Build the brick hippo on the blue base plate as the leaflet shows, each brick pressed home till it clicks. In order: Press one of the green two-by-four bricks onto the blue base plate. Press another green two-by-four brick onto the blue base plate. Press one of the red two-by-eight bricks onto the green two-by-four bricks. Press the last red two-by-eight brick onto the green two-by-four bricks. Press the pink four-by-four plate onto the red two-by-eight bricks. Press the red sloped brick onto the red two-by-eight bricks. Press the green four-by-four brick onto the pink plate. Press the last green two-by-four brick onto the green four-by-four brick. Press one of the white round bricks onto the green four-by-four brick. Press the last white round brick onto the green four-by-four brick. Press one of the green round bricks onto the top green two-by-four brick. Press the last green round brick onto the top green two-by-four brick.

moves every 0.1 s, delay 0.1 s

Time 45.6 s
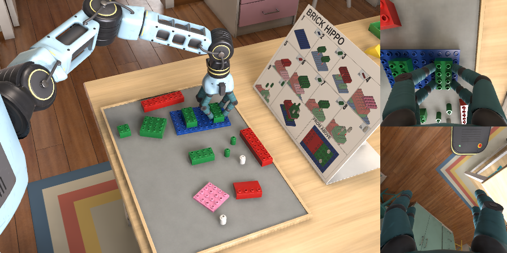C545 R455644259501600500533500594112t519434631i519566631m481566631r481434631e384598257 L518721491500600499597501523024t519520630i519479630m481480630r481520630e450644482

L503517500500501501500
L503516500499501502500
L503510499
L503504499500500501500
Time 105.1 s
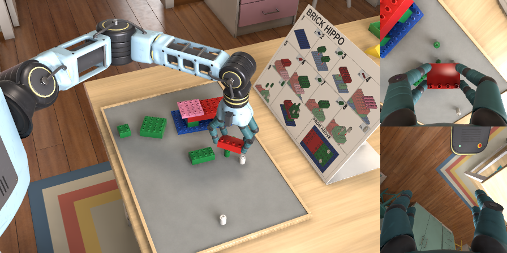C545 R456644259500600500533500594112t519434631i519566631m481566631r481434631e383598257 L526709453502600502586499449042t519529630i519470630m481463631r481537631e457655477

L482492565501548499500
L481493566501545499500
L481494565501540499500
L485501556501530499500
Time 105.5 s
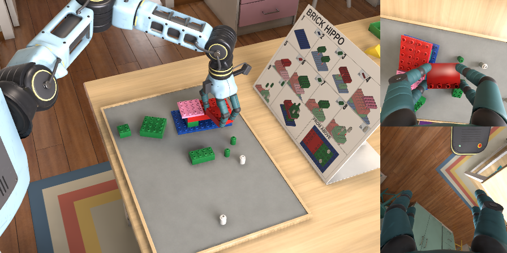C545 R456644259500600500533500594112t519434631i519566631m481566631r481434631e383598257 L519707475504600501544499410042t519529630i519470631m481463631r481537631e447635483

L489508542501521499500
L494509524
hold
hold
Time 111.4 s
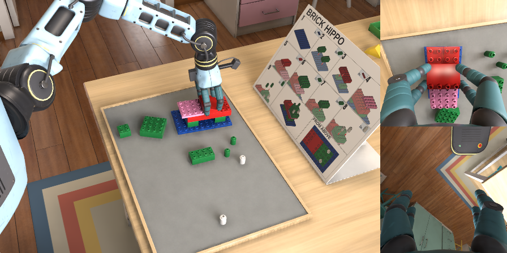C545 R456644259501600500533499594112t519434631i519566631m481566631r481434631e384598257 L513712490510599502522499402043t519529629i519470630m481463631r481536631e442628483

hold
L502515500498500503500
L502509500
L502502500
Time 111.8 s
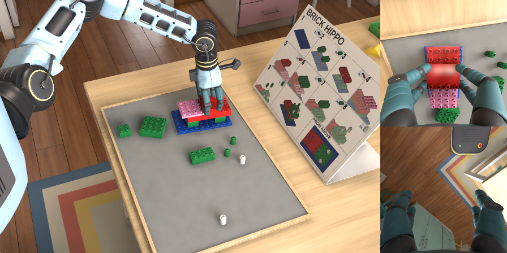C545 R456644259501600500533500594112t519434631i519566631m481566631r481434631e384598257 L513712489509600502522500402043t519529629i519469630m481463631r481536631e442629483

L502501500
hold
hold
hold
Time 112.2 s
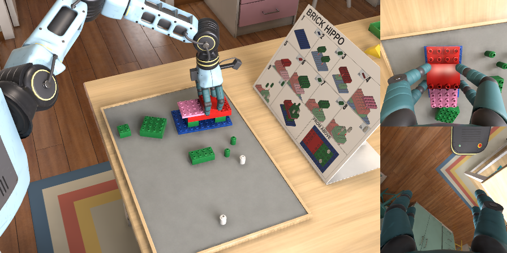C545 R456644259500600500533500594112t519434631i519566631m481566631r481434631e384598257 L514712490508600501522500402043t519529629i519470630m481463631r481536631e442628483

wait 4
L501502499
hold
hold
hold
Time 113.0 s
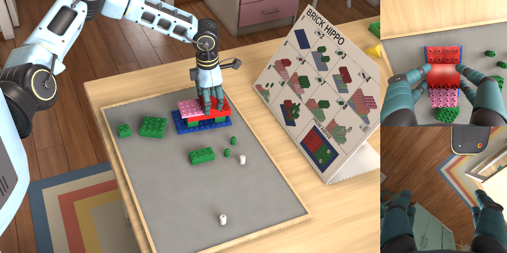C545 R456644259500600500533500594112t519434631i519566631m481566631r481434631e384598257 L513712490508600501522500402043t519529629i519470630m481463631r481536631e442628483

Lt500488497i500520495m500526494r500474494
L502501499t500496499i500507499m500509499r500491499
L502500499t500501500i500499500m500499500r500501500
L501498499t500503500i500497500m500497500r500503500
L497485498500501500500t500506500i500494500m500495500r500505500
L489474495500502500500t500516501i500484501m500487500r500512500
L472476489500507501500i500486501m500490500e466465496
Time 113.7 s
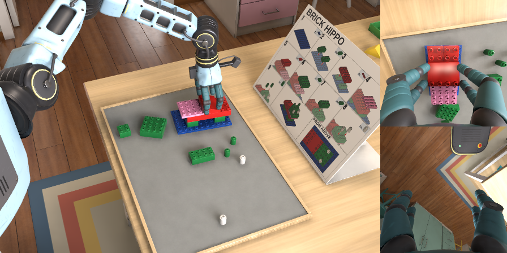C545 R456644260500600500533500594112t519434631i519566631m481566631r481434631e384598257 L513709490508600501521500402050t519533629i519466630m481459631r481541631e441627483

L455487484499512503500t500510501m500497500r500504500
L443501480499517504500i500496500r500499500
L439509479499519505500
L439514479499520505500
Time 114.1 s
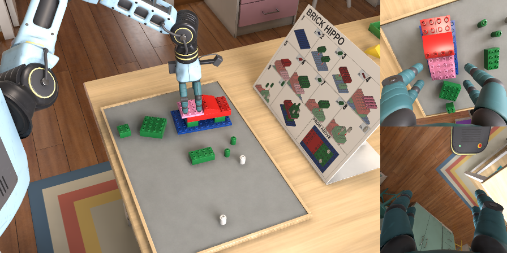C545 R456644259500600500533500594112t519434631i519566631m481566631r481434631e384598257 L497705485506600501506500400075t519546631i519454631m481453631r481547631e431616482

L442517480500519505500
L452520483500515504500
L465521487500510503500
L481516492499506502500
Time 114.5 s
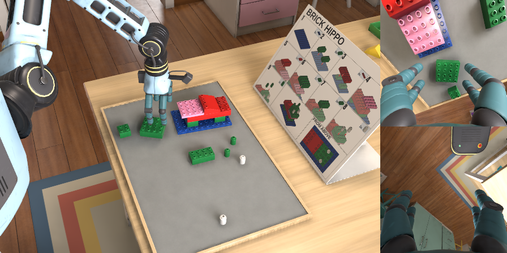C545 R456644259500600500533500594112t519434631i519566631m481566631r481434631e384598257 L477711479502600501485501401075t519546631i519454631m481454631r481547631e420608478

hold
hold
hold
hold
L501510500
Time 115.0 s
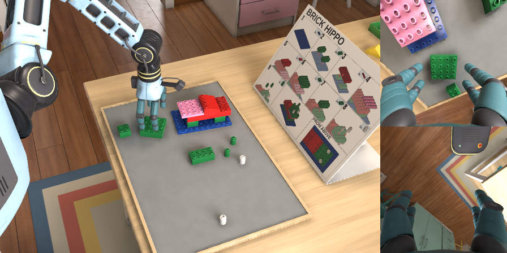C545 R456644259500600500533500594112t519434631i519566631m481566631r481434631e384598257 L474713477500600500481500402075t519546631i519454631m481454631r481547631e419608478

L501518500501499501500
L501523500
L501522499
L501518499500500500500
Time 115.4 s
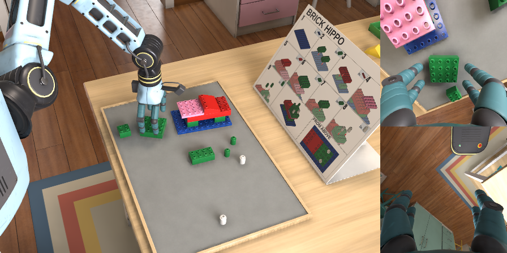C545 R456644259500600500533500594112t519434631i519566631m481566631r481434631e384598257 L474719477499600500482500402075t519546631i519454631m481454631r481546631e424610480

L501514499
hold
L501504500
L501502500
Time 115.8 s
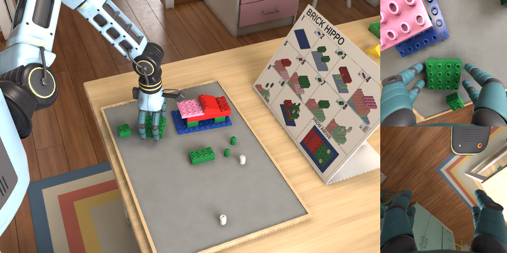C545 R456644259500600500533500594112t519434631i519566631m481566631r481434631e384598257 L474723477500600500482500402075t519546631i519454631m481454631r481546631e425612480

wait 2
Lt500487500i500512500m500512500r500488500
L501502499
L501503499t500487500i500512500m500512500r500489500
L501500499t500501500i500499500m500503500r500488500
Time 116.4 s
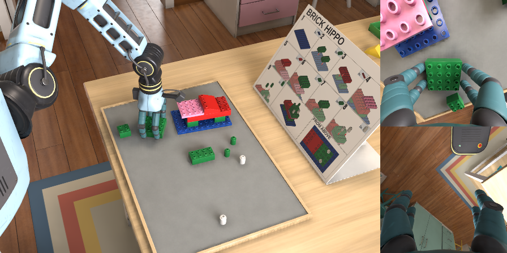C545 R456644259500600500533500594112t519434631i519566631m481566631r481434631e384598257 L474723477500600500482500402060t519537631i519461631m481461631r481539631e425612481

L503483500t500488498i500519497m500519497r500482497
L507465502500497500500t500475494i500539489m500538489r500465489
L521454506500490500500t500465489i500553478m500552478r500452479
L536456511500481500500
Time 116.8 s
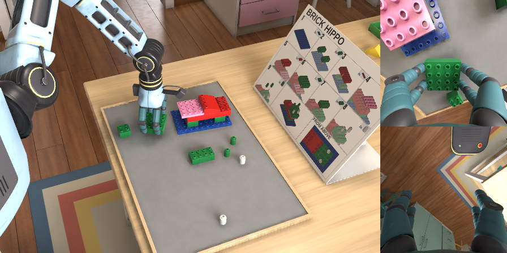C545 R456644259500600500533500594112t519434631i519566631m481566631r481434631e384598257 L474718478500600500483500401057t519535630i519461631m481462631r481536631e423610479

L551466517500475500500i500551478
L558479519500473500500
L553494518500478500500
L541504513501484500500
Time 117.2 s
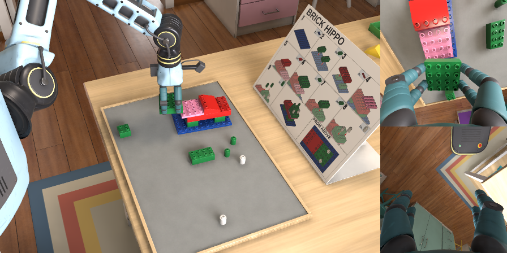C545 R456644259500600500533500594112t519434631i519566631m481566631r481434631e384598257 L489704483500600500509500400056t519535630i519462631m481463631r481535631e427611480

L524507508
hold
hold
hold
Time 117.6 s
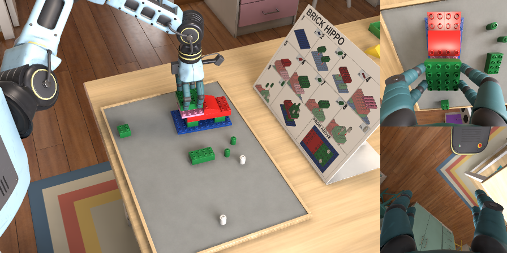C545 R456644259500600500533500594112t519434631i519566631m481566631r481434631e384598257 L499705487499600500523501403056t519535630i519462631m481463631r481535631e434616481

hold
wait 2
L502500499
hold
hold
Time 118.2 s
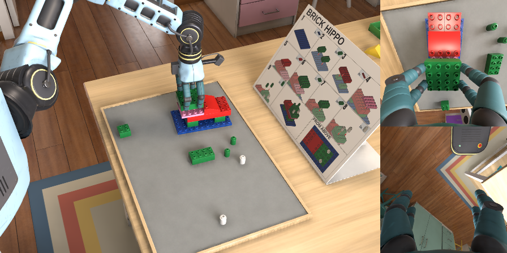C545 R456644259500600500533500594112t519434631i519566631m481566631r481434631e384598257 L499705486500600501523501403056t519535630i519462631m481463631r481535631e434616481

hold
L502503499
L502505498
L502508498
L502509498500501500500
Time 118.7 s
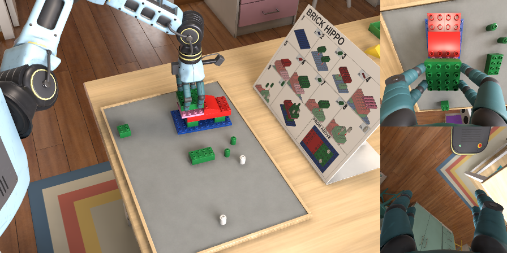C545 R456644259500600500533500594112t519434631i519566631m481566631r481434631e384598257 L499706486500600501523501403056t519535630i519462631m481463631r481535631e435617481

L503509499
L503507500
L503506500
L502506500
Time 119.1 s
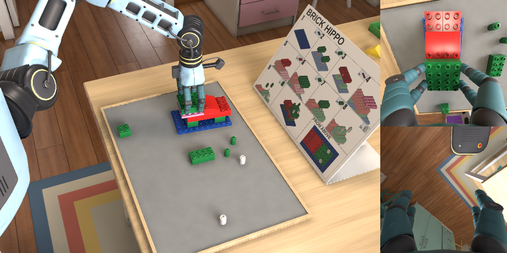C545 R456644259500600500533500594112t519434631i519566631m481566631r481434631e384598257 L500709486500600501522501402056t519535630i519462631m481463631r481535631e436618482

hold
hold
hold
L501507499
L501511499
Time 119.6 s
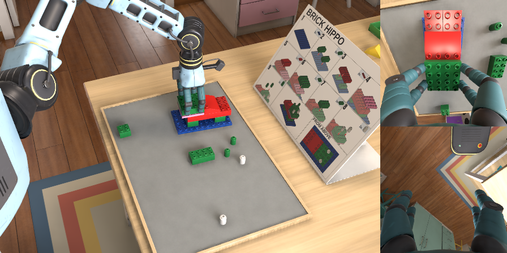C545 R456644259500600500533500594112t519434631i519566631m481566631r481434631e384598257 L500710486500600501522501402056t519535630i519462631m481463631r481535631e436618482

L501516499500500500500
L501519499
L501519500498500500500
L502519500497500500500
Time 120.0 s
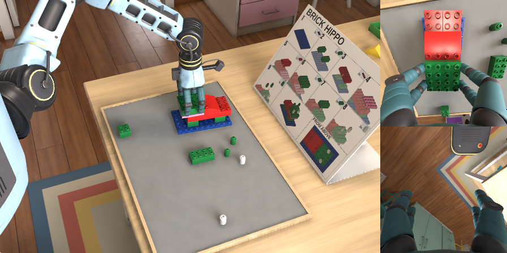C545 R456644259501600500533500594112t519434631i519566631m481566631r481434631e384598257 L500710486501600501522501403056t519534630i519462631m481462631r481535631e436619482

L502519500498500502500
L502519500500500503500
L502519499502500503500
L502518499502500501500
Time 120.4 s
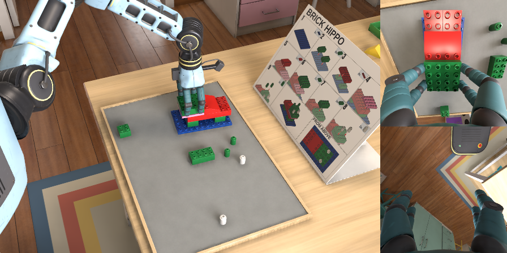C545 R455644258501600500533499594112t519434631i519566631m481566631r481434631e384598257 L500710486500600501522501403056t519534630i519462631m481462631r481535631e437620482

L501518500501500499500
L501518500499500498500
L501518500498500500500
L502516500497500502500
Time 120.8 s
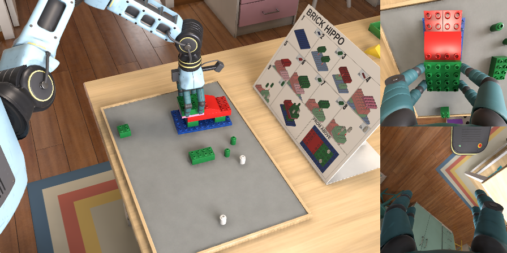C545 R456644259501600500533500594112t519434631i519566631m481566631r481434631e384598257 L500710486502600503522503403056t519534630i519462631m481462631r481535631e436619482

L502510500
L502504500e490497501
L502502500
hold
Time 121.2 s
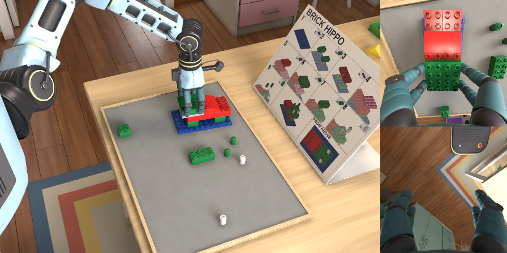C545 R456644259500600500533500594112t519434631i519566631m481566631r481434631e384598257 L500710486501600502522502403056t519534630i519462631m481462631r481535631e436619482

hold
hold
hold
L501506499
L501510499
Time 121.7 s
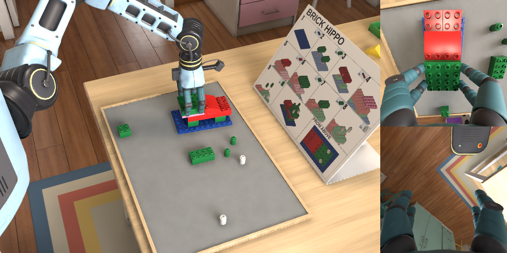C545 R456644259500600500533500594112t519434631i519566631m481566631r481434631e384598257 L500710486501600501522501403056t519534630i519462631m481462631r481535631e435619482

L501514499
L501518500
L501518500497500503500
L502518500496500504500
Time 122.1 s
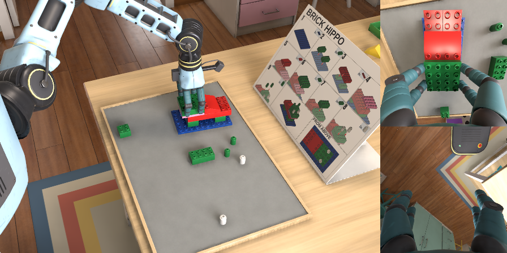C545 R456644258501600500533499594112t519434631i519566631m481566631r481434631e384598257 L500710486502600502522502403056t519534630i519462631m481462631r481535631e436620482

L502518500497500504500
L502518499500500503500
L501517499501500500500
L501517499500500498500
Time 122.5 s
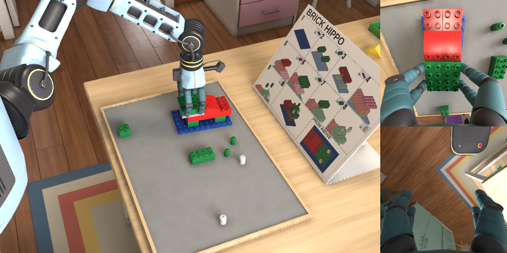C545 R456644259501600500533500594112t519434631i519566631m481566631r481434631e384598257 L500711486499600502523502403056t519534630i519462631m481462631r481535631e437621483

L501517500498500499500
L501517500497500501500
L501517500498500502500
L501516500
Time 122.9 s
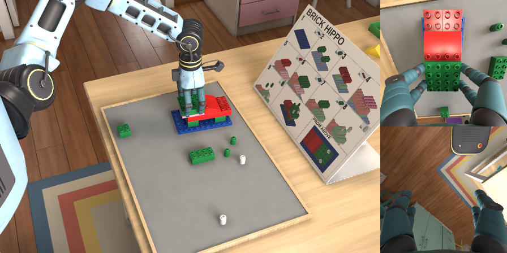C545 R456644259500600500533500594112t519434631i519566631m481566631r481434631e384598257 L500711486501600501523501403056t519534630i519462631m481462631r481535631e436620483

L501509499500500501500
L501503499
L501501499
hold
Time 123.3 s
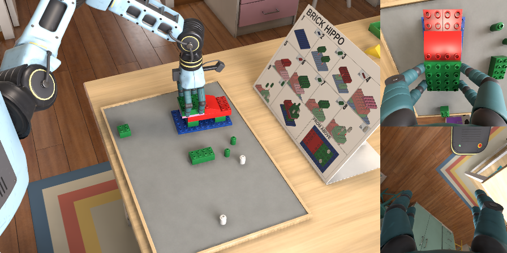C545 R456644259500600500533500594112t519434631i519566631m481566631r481434631e384598257 L500711486500600501523501403056t519534630i519462631m481462631r481535631e436620482

hold
hold
hold
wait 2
L502505500
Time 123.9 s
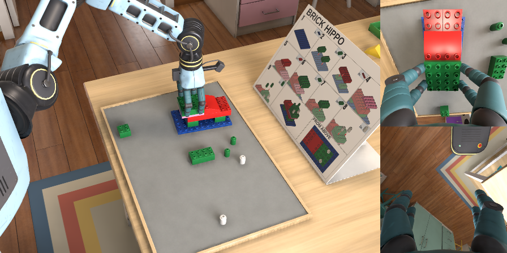C545 R456644259500600500533500594112t519434631i519566631m481566631r481434631e384598257 L500710486500600501523501403056t519534630i519462631m481462631r481535631e436619482

L502509500
L502513500
L501517500
L502518500498500500500
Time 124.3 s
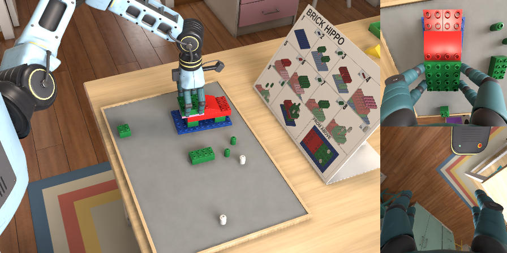C545 R456644259501600500533500594112t519434631i519566631m481566631r481434631e384598257 L500711486501600501523501403056t519534630i519462631m481462631r481535631e436620482

L502518500497501501500
L502518500499501502500
L502518500502500502500
L502518500501500500500
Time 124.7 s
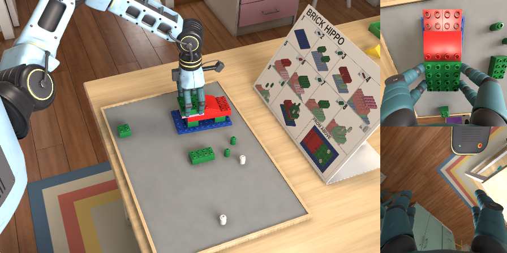C545 R456644258501600500533499594112t519434631i519566631m481566631r481434631e384598257 L500711486500600501522501403056t519534630i519462631m481462631r481535631e436621483

L502518500499500499500
L502518500497500500500
L502516500498500502500
L502509500
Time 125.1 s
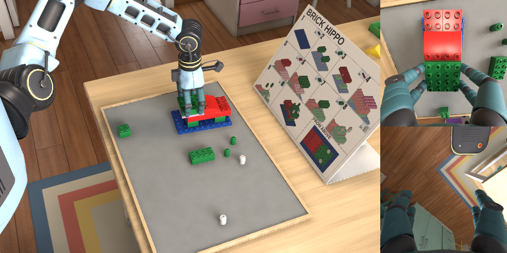C545 R456644259501600500533500594112t519434631i519566631m481566631r481434631e384598257 L500711486501600501523500403056t519534630i519462631m481462631r481535631e436620483

L502503500500501501500
L502501500
hold
hold
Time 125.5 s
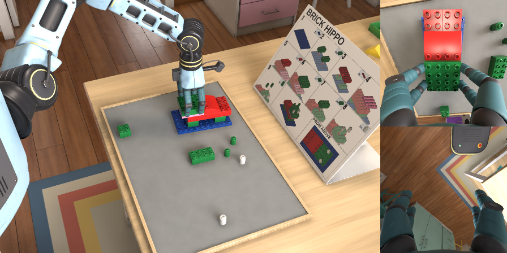C545 R456644259500600500533500594112t519434631i519566631m481566631r481434631e384598257 L500711486500600501522501402056t519534630i519462631m481462631r481535631e436620482

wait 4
L501502499
hold
hold
L501507500
L501511500
L501515500
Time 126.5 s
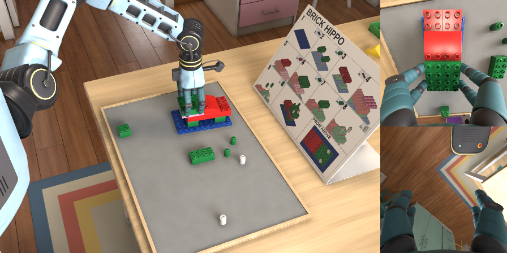C545 R456644259500600500533500594112t519434631i519566631m481566631r481434631e384598257 L500711486500600501522501402056t519534630i519462631m481462631r481535631e436619482

L501518500
L501519500
hold
hold
